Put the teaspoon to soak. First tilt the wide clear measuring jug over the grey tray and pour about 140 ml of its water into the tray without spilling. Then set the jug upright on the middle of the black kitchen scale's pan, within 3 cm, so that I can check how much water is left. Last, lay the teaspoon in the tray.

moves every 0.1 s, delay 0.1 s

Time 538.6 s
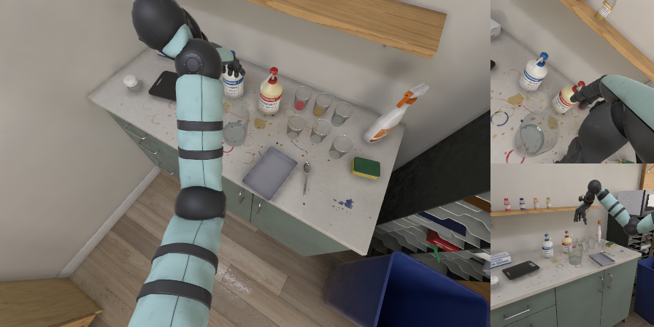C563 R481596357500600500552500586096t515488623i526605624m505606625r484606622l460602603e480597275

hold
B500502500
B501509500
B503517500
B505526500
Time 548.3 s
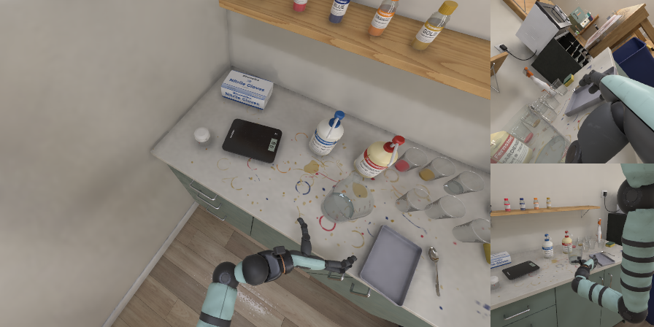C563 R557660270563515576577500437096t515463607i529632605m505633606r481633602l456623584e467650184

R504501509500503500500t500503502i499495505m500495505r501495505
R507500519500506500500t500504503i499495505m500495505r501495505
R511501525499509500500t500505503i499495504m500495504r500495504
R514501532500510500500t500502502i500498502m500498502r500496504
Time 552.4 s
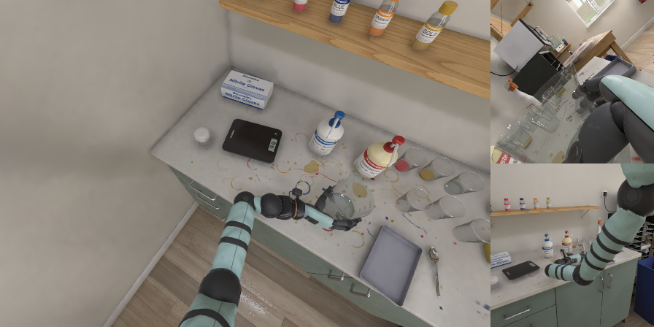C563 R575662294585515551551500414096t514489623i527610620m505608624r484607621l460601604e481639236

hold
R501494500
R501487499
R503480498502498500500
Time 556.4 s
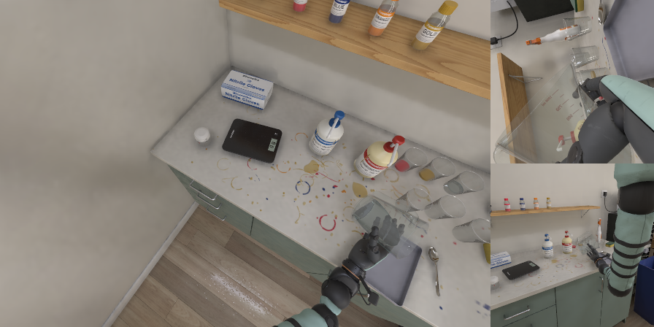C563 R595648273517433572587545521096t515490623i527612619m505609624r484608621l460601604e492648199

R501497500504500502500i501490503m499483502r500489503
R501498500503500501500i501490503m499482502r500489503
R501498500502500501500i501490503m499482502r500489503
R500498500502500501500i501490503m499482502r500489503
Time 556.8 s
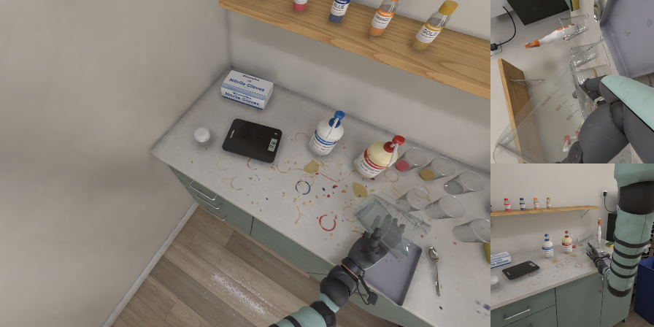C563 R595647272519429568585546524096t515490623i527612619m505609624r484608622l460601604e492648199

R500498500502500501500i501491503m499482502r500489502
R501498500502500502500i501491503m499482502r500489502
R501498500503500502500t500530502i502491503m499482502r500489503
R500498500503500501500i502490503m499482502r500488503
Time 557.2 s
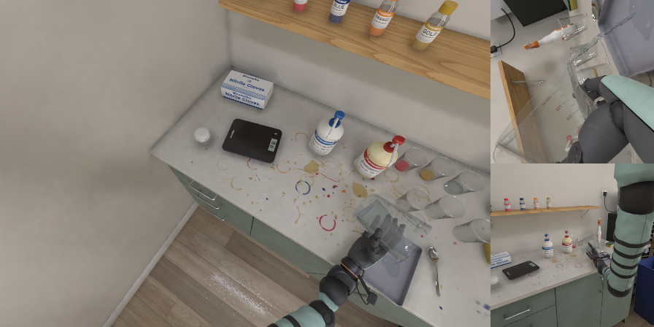C563 R596647272520428566584547525096t515490623i527612619m505609624r484608621l460601604e491648199

R501498500502500501500i502491503m499482502r500488503
R501498500502500501500i502491503m499482502r500489503
R501498500502500501500t500529502i502491503m499482502r500488503
R500498500503500501500i502491503m499482502r500488503
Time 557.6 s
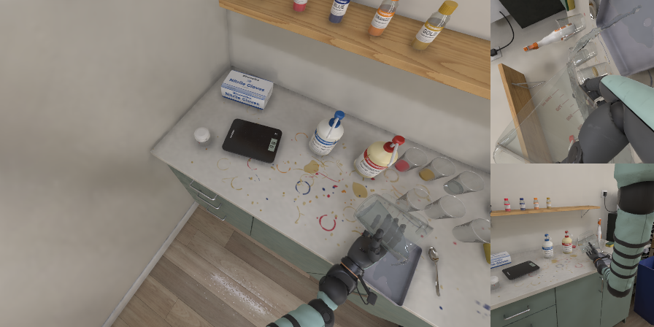C563 R596646272522426564583548527096t515490623i527612619m505609624r484608621l460601604e491648200

R500498500503500502500i502491503m499482502r500488503
R500498500502500502500i502491503m499482502r500488503
R501498500502500501500i502491503m499482502r500488503
R501498500502500501500i502491503m499482502r500488503
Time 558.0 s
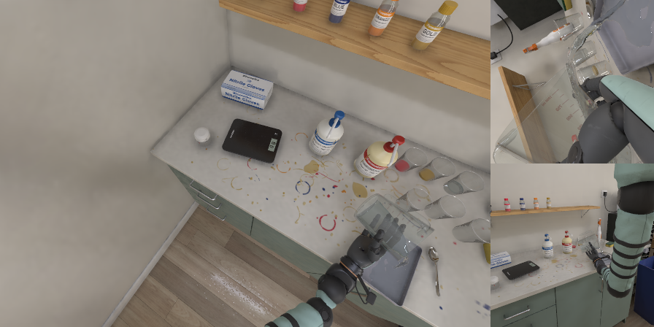C563 R596646271524424561582549529096t515490623i527612619m505609624r484608621l460601604e491648200

R501498500503500501500i502491503m499482502r500488503
R501499499503500501500i502491503m499482502r500488503
R501498500502500501500i502491503m499482502r500488503
R501498500502500502500i502491503m499482502r500488503
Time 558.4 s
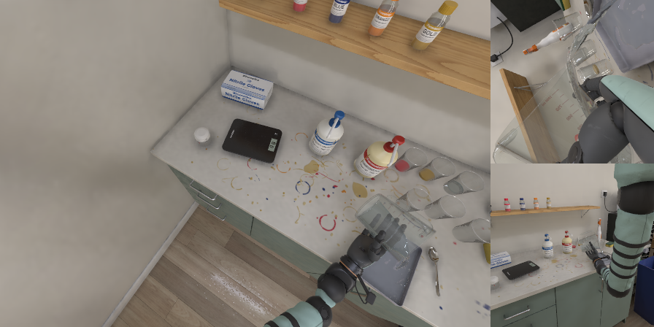C563 R596645271525422558582549531096t515490623i527612619m505609624r484608622l460601604e491648200

R501499500502500502500i502491503m499482502r500488503
R500499500502500501500i502491503m499482502r500488503
R500499500i502491503m499482502r500488503
Ri502491503m499482502r500488503
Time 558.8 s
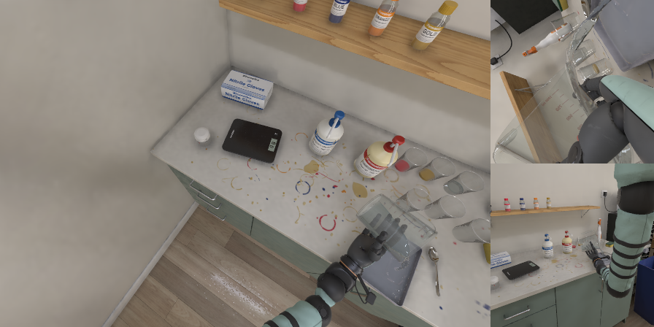C563 R596645271526421556581550532096t515490623i527612619m505609624r484608622l460601604e490648200

Ri502491503m499482502r500488503
Rt500528502i502491503m499481502r500488503
Ri502491503m499481502r500488503
Ri502491503m499481502r500488503
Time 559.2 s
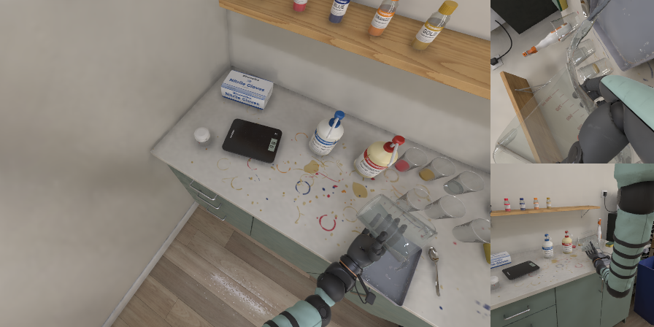C563 R596645271526421556581550532096t515490623i527612619m505609624r484608622l460601604e490648200

Ri502491503m499481502r500488503
R500499501499500499500i502491503m499481502r500488503
R500500501497500498500i502491503m499481502r500488503
R499502502493500496500i503491503m499481502r500488503
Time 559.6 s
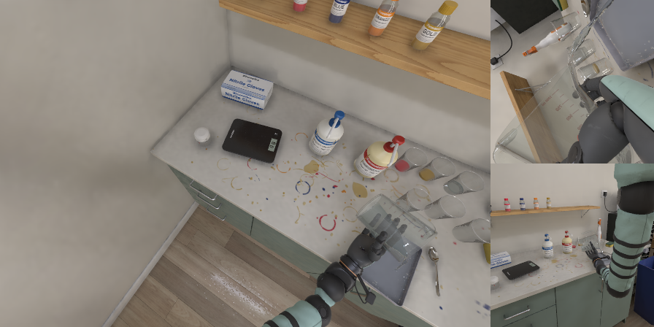C563 R596645271525422557581549531096t515490623i527612619m505609624r484608622l460601604e491648200

R499504502489500494500i503491503m499481502r500488503
R499504503487500492500i503491503m499481502r500488503
R499505503486500491500i503491503m499481502r500488503
R499503502486500491500i503491503m499481502r500488503
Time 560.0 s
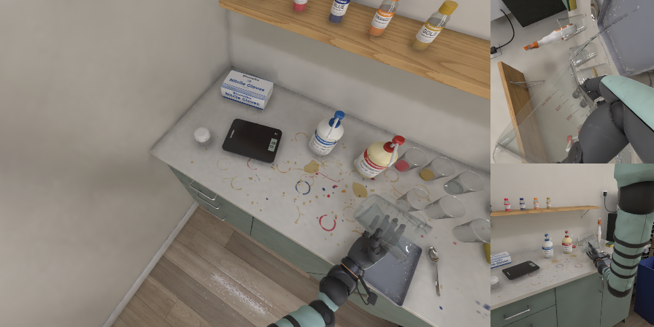C563 R595647273518431570586546523096t515490623i527612619m505609624r484608622l460601604e492648199

R499500501486500491500i503491503m499481502r500488503
R500497501488500493500i503492503m499481502r500488503
R500498500491500495500i503492503m499481502r500488503
R500499500495500497500i503491503m499481502r500488503
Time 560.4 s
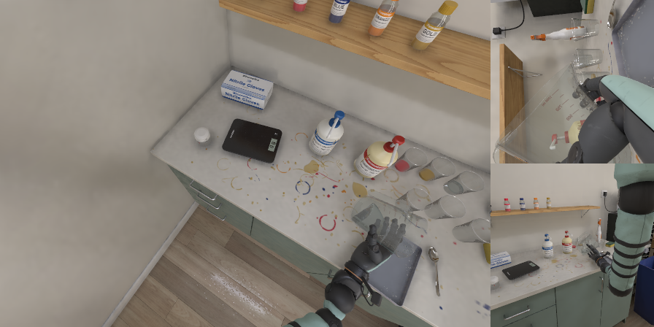C563 R595648274511444582591539515096t515490623i527612619m505609624r484608622l460601604e493648198

Ri503491503m499481502r500488503
Ri503491503m499481502r500488503
Ri503492503m499481502r500488503
R500500500500500500500t500527502i503492503m499481502r500488503
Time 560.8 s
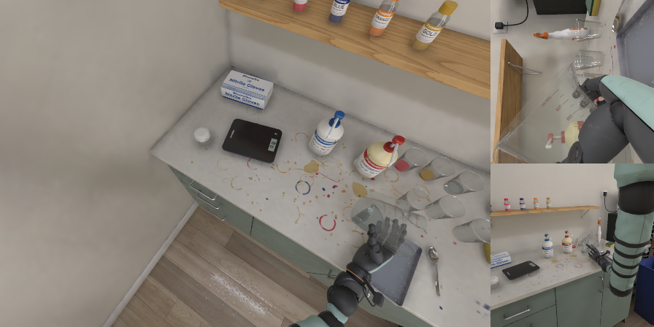C563 R595648274510447584592538514096t515490623i527612619m505609624r484608622l460601604e493648198

Ri503492503m499481502r500487503
Ri503491503m499481503r500487503
Ri503492503m499481503r500488503
Ri503492503m499481502r500488503
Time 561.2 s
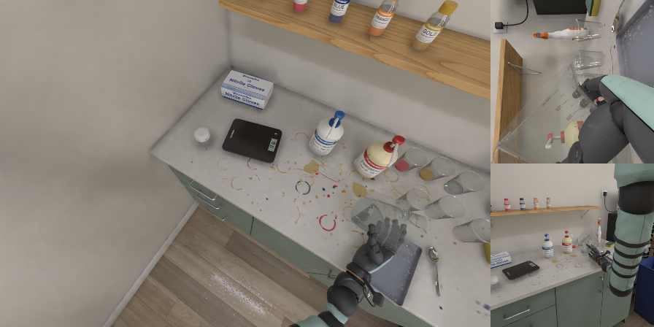C563 R595648273510447584592538513096t515490623i527612619m505609625r484608622l460601604e493648198

Ri503492503m499481502r500488503
Ri503492503m499481502r500488503
Ri503492503m499481502r499487503
Ri503492503m499481502r499487503
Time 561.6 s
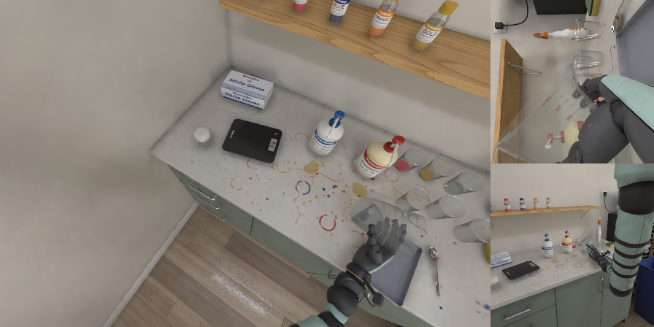C563 R595648273510447584592538513096t515490623i527612620m505609625r484608622l460601604e493648198

R499499501i503492503m499481502r499487503
R496498505498500499500i503492503m499481502r499487503
R491498510496500497500i503492503m499481502r499487503
R483498516494499496500i503492503m499481502r499487503
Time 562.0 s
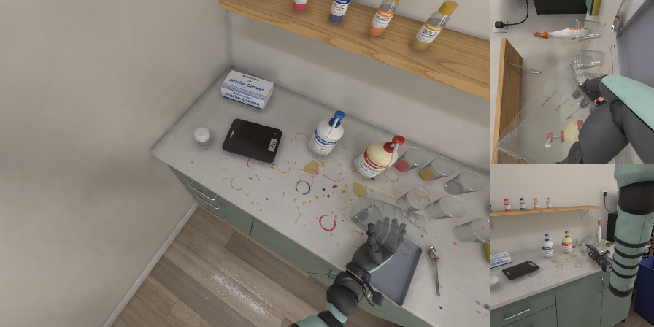C563 R593648275509449585592537513096t515490623i527612620m505609625r484608622l460601604e491648198

R476498523492499494500i503492503m499481502r499487503
R470498530489499493500i504492503m499481502r499487503
R466497534487499492500i504492503m499481502r499487503
R463496534487499491500t499527502i504492502m499481502r499487503
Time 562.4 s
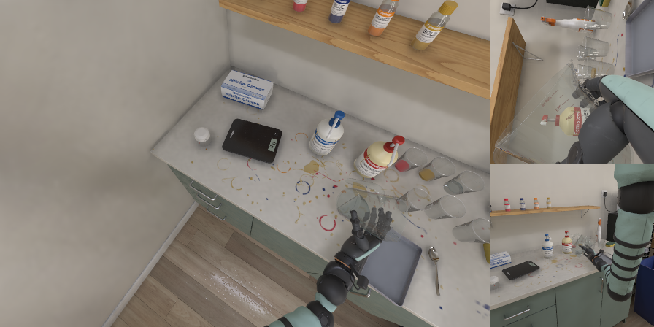C563 R582648286503461592595530509096t515490623i527612620m505609625r484607622l460601604e483649198

R463496535487499491500i504492502m499481502r499487503
R464496535486499491500i504492502m499481502r499487503
R464496536486498491500i504493503m499480502r499487503
R463497535487498491500i504493503m499480502r499487503
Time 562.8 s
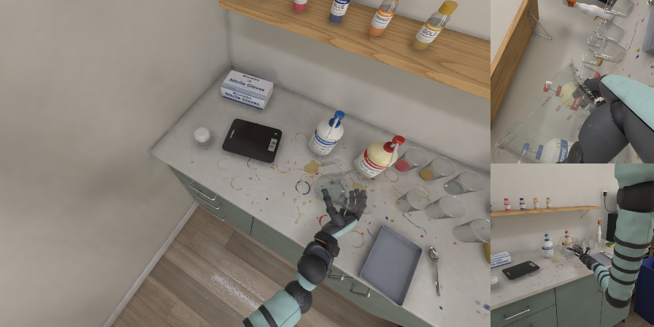C563 R565647302498482598598518505096t514490623i527611619m505609625r484608622l460601604e477650198

R463497536488499492500i504492503m499480502r499487503
R463497536488499493500i504492503m498481502r499487503
R464497536490499493500i504492503m498481502r499487503
R463498536491498494500i504492502m498480502r499487503
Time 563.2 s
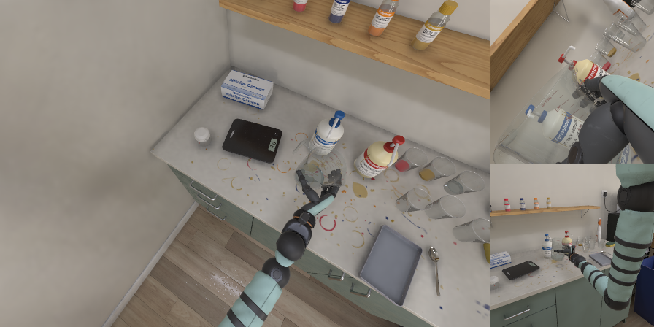C563 R549647318495501600600507505096t514490623i527612620m505609625r484608622l460601604e475650200

R462499536492498495500i504492502m498480502r499487503
R464498536495499496500i504493502m498480502r499487503
R463500536496499498500i504493503m498480502r499487503
R463500537497499499500i504493503m498480502r499487503
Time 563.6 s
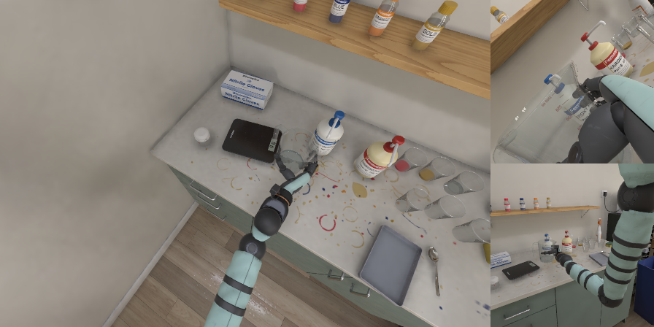C563 R533647334494512599600501506096t514490623i527612619m505609625r484608622l460601604e475649208

R463500536499499499500i504493503m498480502r499487503
R463500536500498499500t500526502i504492502m498480502r499487503
R464501536i504492502m498480502r499487503
R464501536500499500500i504493502m498480502r499487503
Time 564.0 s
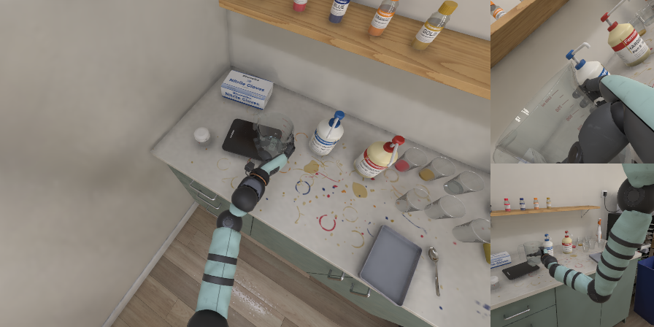C563 R516648350492514599600500508096t514490623i527611619m505609625r484607622l460601604e473646221

R465502534i504493503m498480502r499487503
R472508527500499500500i504493503m498480502r499487503
R480513519i504493503m498480502r499487503
R490516509i504493502m498480502r499487503
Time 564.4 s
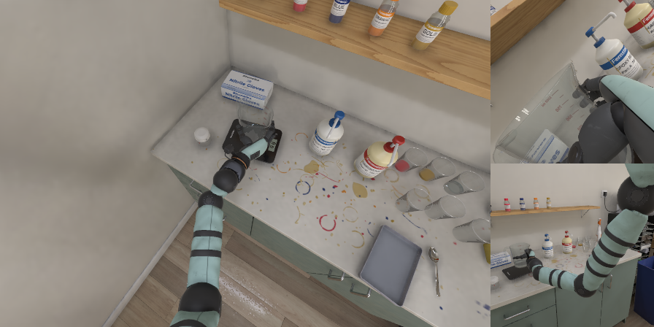C563 R503650364491514599600500510096t515490623i527612620m505609625r484607622l460601604e469641232

R496515504i504493502m498480502r499487503
R500514501i504493502m498480502r499487503
R500509501i504493502m498480502r499486503
R500505500i504493503m498480502r499486503
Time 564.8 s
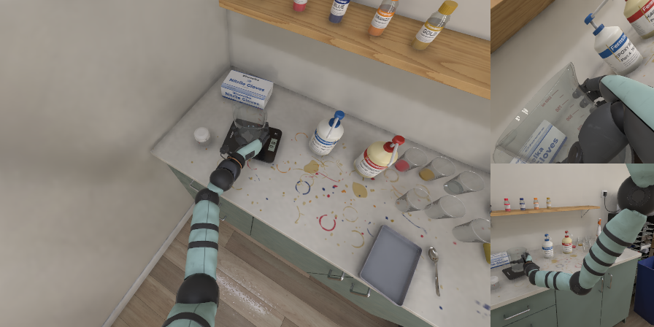C563 R501657366490514599600500510096t515490623i527612619m505609625r484607622l460601604e469640234

Ri504493503m498480502r499486503
Ri504493502m498480502r499486503
Ri504493502m498480502r499487503
Rt500519503i503495502m499486502r499491502
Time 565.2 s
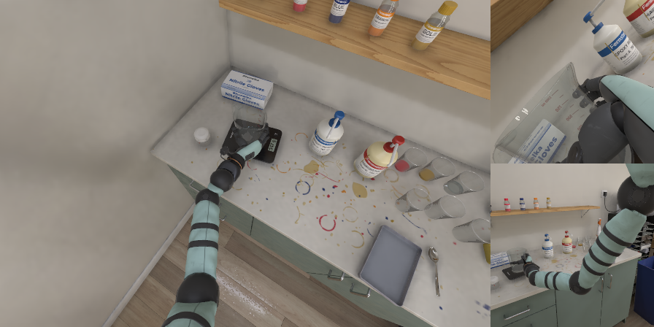C563 R501657366491514599600499510096t515490623i527612620m505609625r484607622l460601604e469641234

Rt500505501i501499501m500496501r500497501
Rt499500500i500501500m500501500r500501500
Rt499500500l500501499
Ri500501499m500501499r500501499l500502499
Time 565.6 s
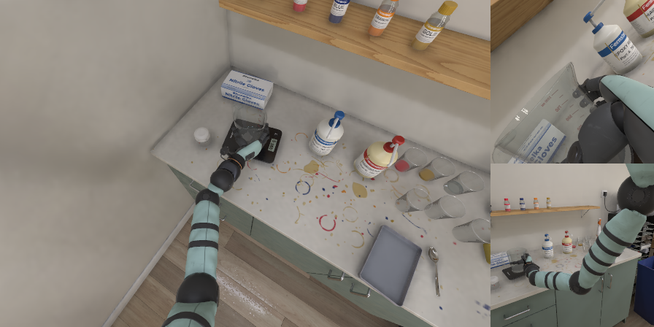C563 R501657366491514599600499510096t515488623i527613619m505610625r484609622l460601604e469641234

Rt500500501i500501499m500501499r500501499
Rt500499500i500504497m500503497r500503498l499503498
Rt500493497i501508494m500506496r499506496l499506495
Rt500484492i501512491m500507494r499507495
